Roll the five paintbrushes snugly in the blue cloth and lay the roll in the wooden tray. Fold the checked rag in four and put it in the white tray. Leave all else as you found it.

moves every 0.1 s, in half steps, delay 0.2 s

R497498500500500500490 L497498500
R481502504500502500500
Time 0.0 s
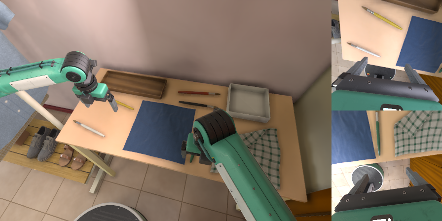C558 R520648292499600499598501479110e555606208 L425645347500600500598500479110e334604334

R452508512500506500481
R424514521502512499500
R407518528502514499484e485452566
R399522529500514500500e479444578
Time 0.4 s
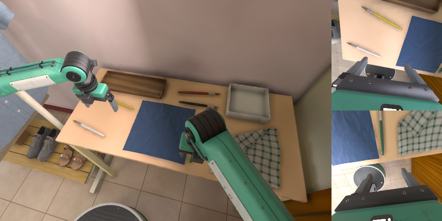C558 R514649294499600499597500476085e555603211 L425645347500600500598500479110e334604334

R397522530500516500485e473448587 L498498497
R399522529501516502500e467452589
R394522530501516502485e460454593
R394520530503516500500e453458596
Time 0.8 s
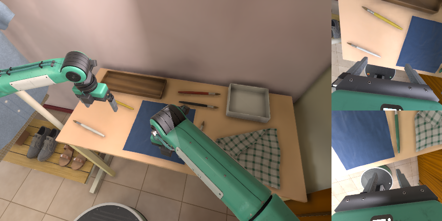C558 R492654301500600499593499465054e550592227 L425645347500600500598500479110e334604334

R395522532503516500493e447464598
R413518526501514502500e451474583
R435514519501510502500
R461506510501506502500
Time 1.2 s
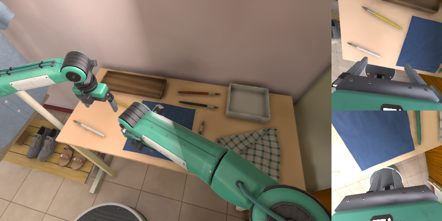C558 R470660308501600500589499454032e540583247 L425645347500600500598500479110e334604333

R482500503
hold
hold
hold
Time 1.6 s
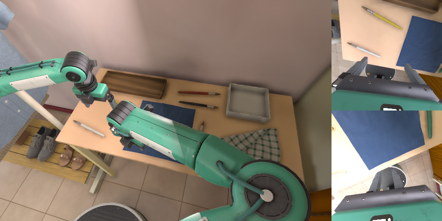C558 R463661310500600500587500450032e534580256 L425645346500600500598500479110e334604334

hold
hold
R499496498
hold
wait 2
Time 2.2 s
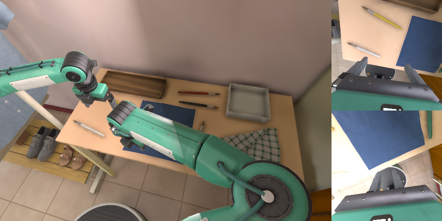C558 R463661310500600500587500450032e534580256 L425645346500600500598500479110e334604333

R496498498e487480502
Re469448497
Re458432495
Re452430494
R499498498e448430495
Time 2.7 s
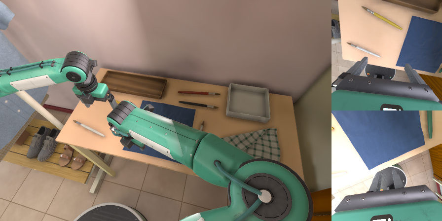C558 R463661310500600500587500450032e531575255 L425645347500600500598500479110e334604334

Re442434497
Re437438497
Re444450500
hold
